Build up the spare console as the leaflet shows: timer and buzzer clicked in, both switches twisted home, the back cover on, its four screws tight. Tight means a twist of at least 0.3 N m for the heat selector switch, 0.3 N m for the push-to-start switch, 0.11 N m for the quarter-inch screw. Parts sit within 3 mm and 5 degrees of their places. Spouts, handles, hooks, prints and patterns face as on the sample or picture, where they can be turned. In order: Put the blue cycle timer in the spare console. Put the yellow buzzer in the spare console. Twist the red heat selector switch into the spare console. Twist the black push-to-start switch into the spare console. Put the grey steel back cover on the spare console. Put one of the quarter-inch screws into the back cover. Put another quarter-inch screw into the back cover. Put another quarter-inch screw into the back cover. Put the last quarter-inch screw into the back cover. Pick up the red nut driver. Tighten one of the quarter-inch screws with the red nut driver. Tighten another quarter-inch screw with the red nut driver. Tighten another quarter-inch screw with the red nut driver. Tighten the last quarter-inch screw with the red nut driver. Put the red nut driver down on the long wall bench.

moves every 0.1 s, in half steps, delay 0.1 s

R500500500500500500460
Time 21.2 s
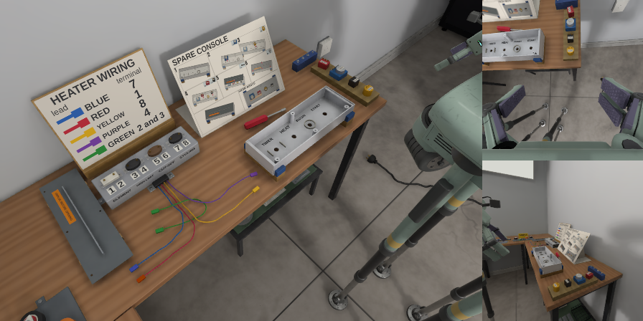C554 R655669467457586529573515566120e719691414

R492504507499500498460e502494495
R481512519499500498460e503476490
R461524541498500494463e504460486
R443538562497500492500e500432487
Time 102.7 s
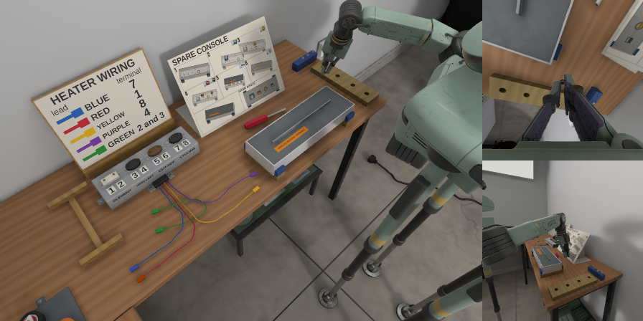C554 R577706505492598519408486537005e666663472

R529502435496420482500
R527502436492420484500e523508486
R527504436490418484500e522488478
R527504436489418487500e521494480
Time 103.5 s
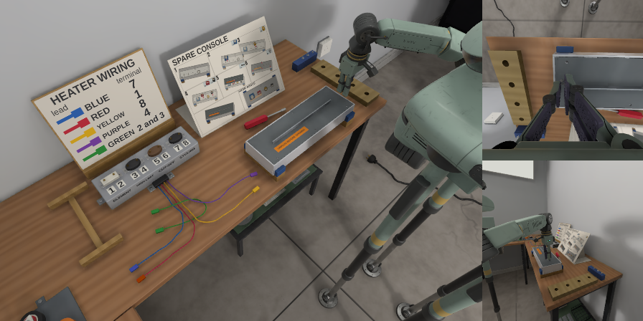C554 R589707478499600504431502428005e677664464

R509528476495468498500
R504522492497490499500
hold
R500502500
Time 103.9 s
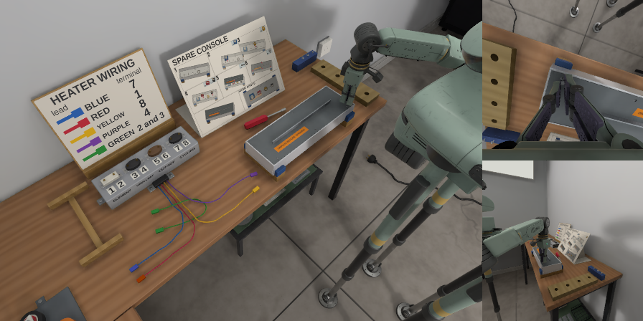C554 R591712473500600500448500414005e679670464

hold
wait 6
R500504500
R498508501
R498512501
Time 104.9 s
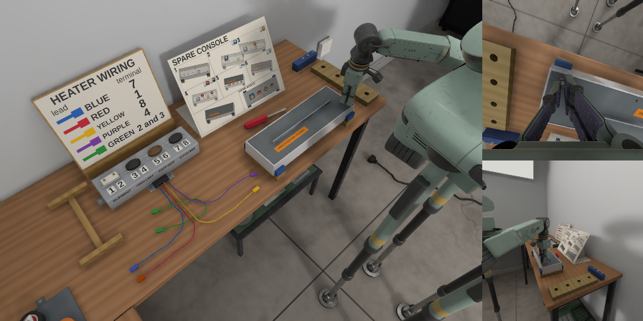C554 R591713473500600500448500415005e679670464

R500514500
R500512500
R500510500500504500500
R501506502500532500500
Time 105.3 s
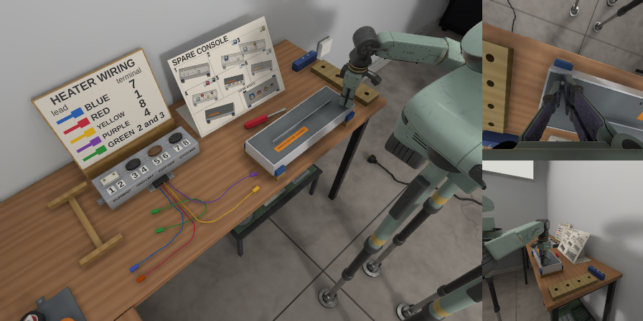C554 R590715473500600500448500415005e679672465

R503504503500564500500
R504504505500592500500
R506504504500610500500e507448472
R507504502500618500500
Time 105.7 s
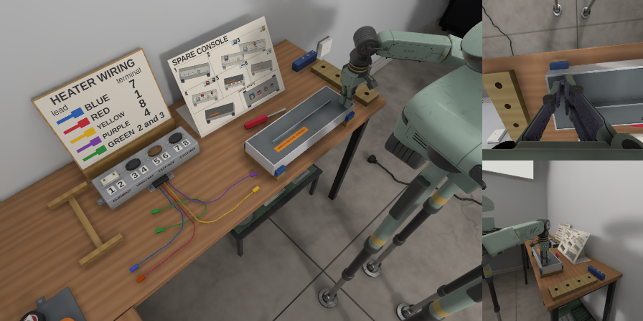C554 R591716474500600500413500450005e680667463

R507504502500622500500
R506504500499620498500e504470482
R506504498499620498500e505488490
R506504498500620500500e504498492
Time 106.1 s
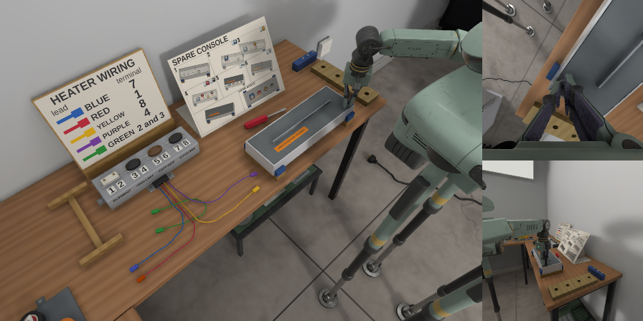C554 R592716474500600500407500536005e681657457

R505504496500618500500e504502494
R504504494500620500500e504494492
R502504495500620500500e503500497
R502504493499620498500e502502499
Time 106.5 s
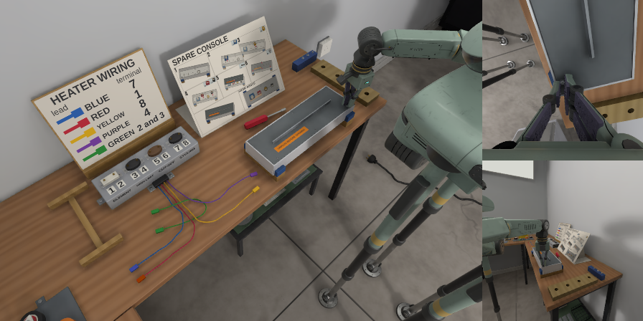C554 R593716473500600500466500594005e682656455

R500504494499622498500e500500500
R498504494500620500500e499508504
R496504495500620500500e499500503
R496504495500622500500e496494501
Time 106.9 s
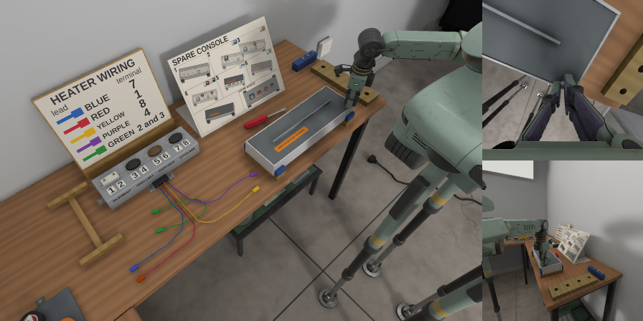C554 R593716471500600500551500586005e682657455

R494504496500622500500e496502506
R493504498500622500500e494506508
R494502500498620501500e493498504
R494502500498622501500e494500506
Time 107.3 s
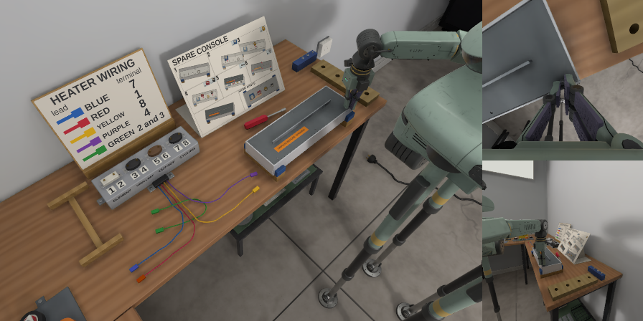C554 R592716470500600500599500516005e682657456

R494502502500622500500e494498506
R495502504500618500500e493498504
R495502504500614500500e494500506
R496502506500598500500e496502506
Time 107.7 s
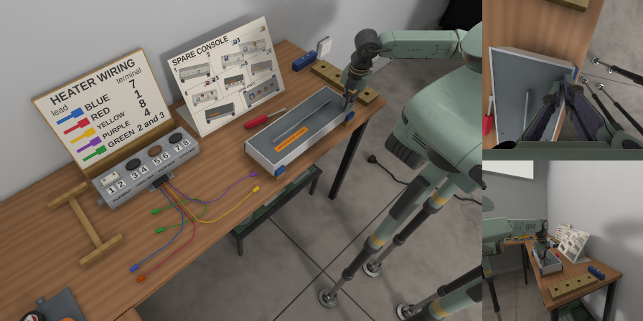C554 R591716471500600500575500434005e680656457

R498502505500574500500
R499502503500542500500
hold
hold
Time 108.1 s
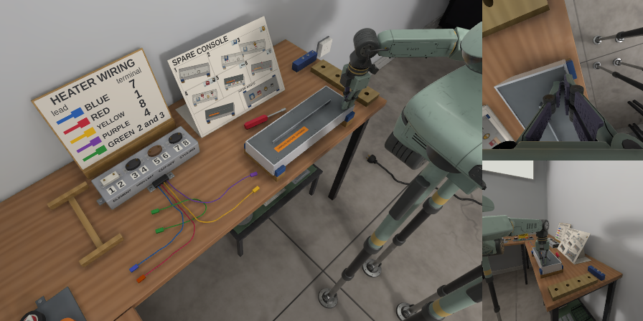C554 R590716471500600500538500408005e680654457

hold
R500502500500498500516
hold
hold
R500502500
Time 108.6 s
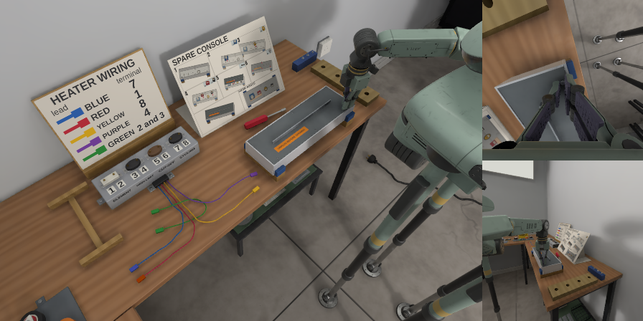C554 R590716472500600500538500408009e679654457

hold
hold
R500490500
R500472500e499496498
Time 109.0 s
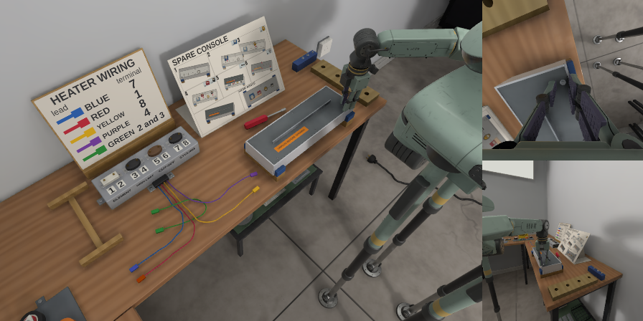C554 R590716472500600500539500408022e679654457

R494460519504488501500
R484458552511468502500
R475470581518450502500
R467488596522440503500
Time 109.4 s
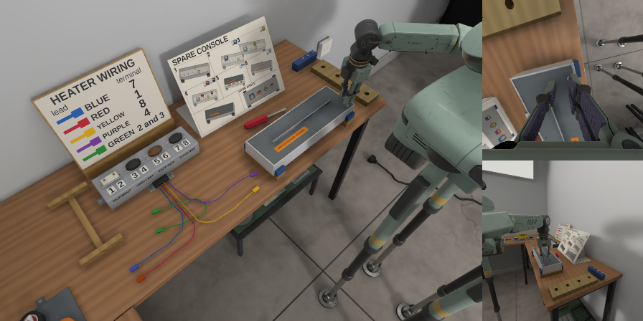C554 R589709477499600504549504413022e678654458

R465502603525434500500
R464506610527432497500
R464506610523432494500
R465508607518434490500
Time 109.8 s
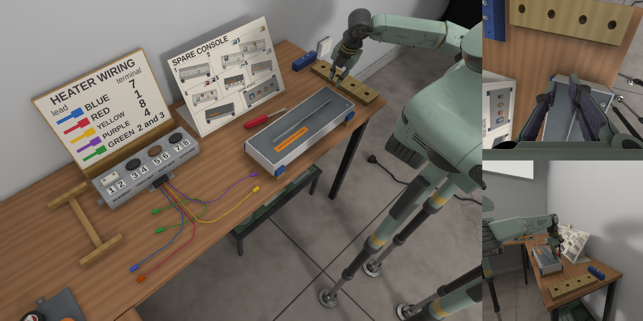C554 R582707498494598518582516446022e673659466

R465510609513432487500
R465510607506432485500
R466512605499434484500
R466514605494432481500
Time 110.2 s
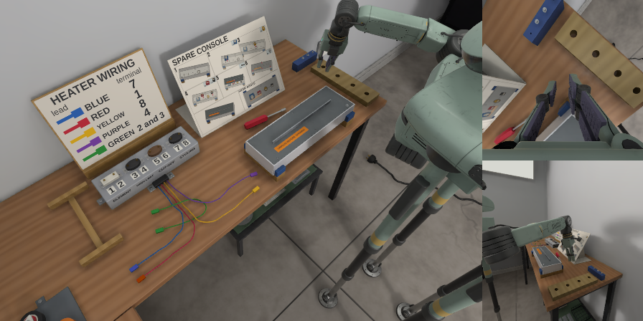C554 R574709521492597522599510492022e663664475

R464516605488432483500
R466514605484432484500
R468524598485436486500
R472540584486444490500
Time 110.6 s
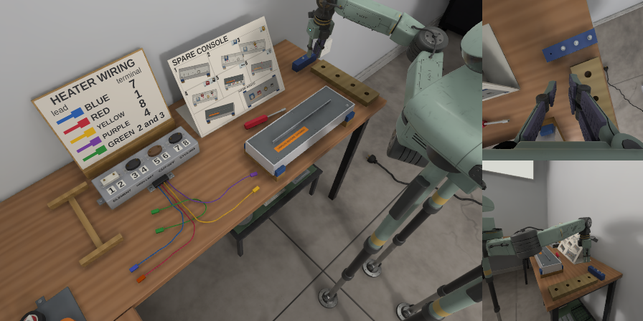C554 R567712543496600509591500540022e641667485

R478548560489460493500
R489542531497480497500
R499526509
R503510501
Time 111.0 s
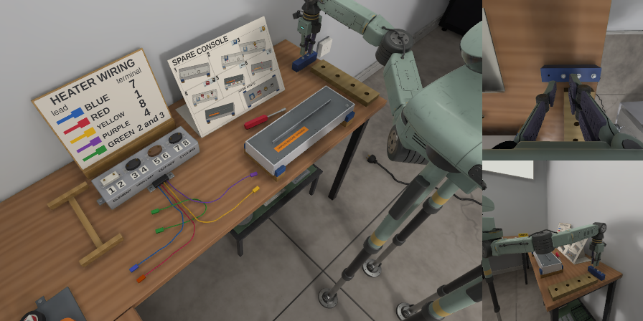C554 R563720556500600499575501566022e622672489

hold
R498502501500500500500
hold
hold
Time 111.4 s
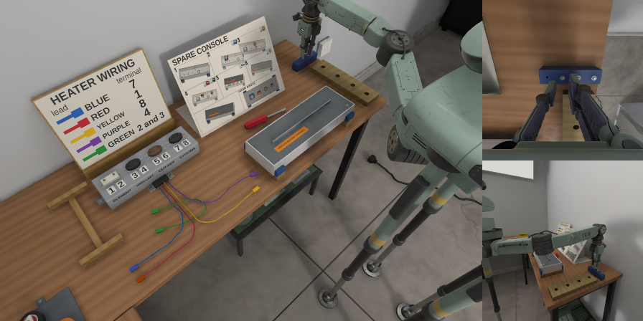C554 R563722556500600500575500566022e623673489

hold
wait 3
R500512500500490500493
R500522500500482500500
R500526500500484500500
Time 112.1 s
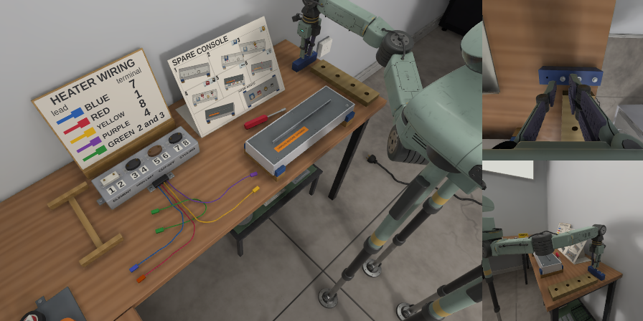C554 R563723556500600500572500569020e623673489

R500522500500492500500
R502512499
hold
R501500502
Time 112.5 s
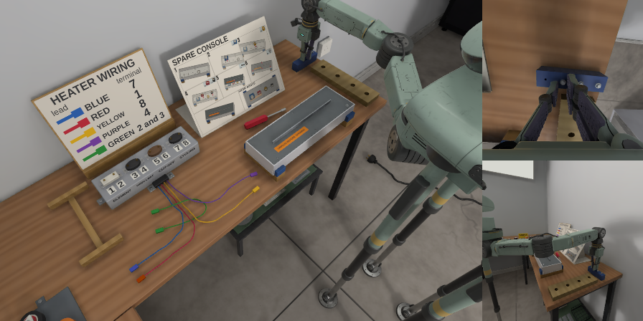C554 R563727556500600500568500573015e624675490

hold
hold
R499500498500500500485
hold
R500500500
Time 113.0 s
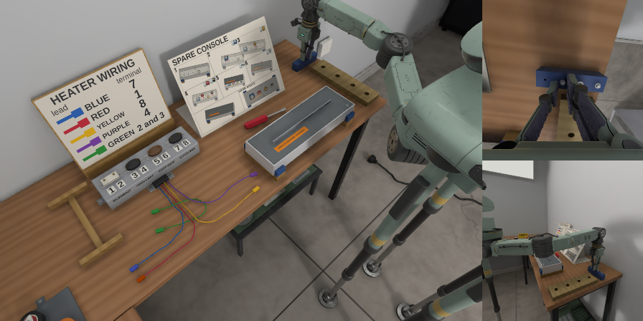C554 R563727556500600500568500573015e624675490

hold
hold
hold
R500498500
